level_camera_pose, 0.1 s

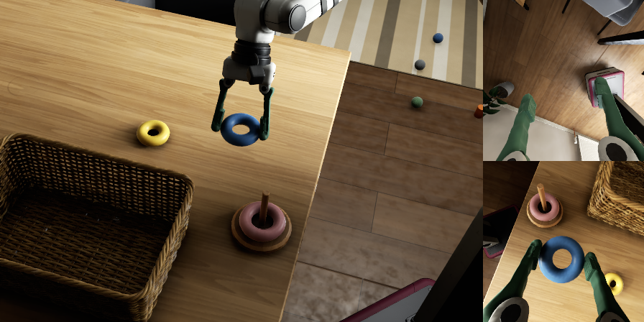R 37 738 731, -10 87 -48, -98 0 21, 72. L 232 689 -30, 0 100 0, -48 0 88, 100. Camera 871, 4 75 66, 100 -5 0
R509685433490587452402500521072 L558672242500600500452500588100

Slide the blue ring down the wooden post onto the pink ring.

R513683421493587451401500515060
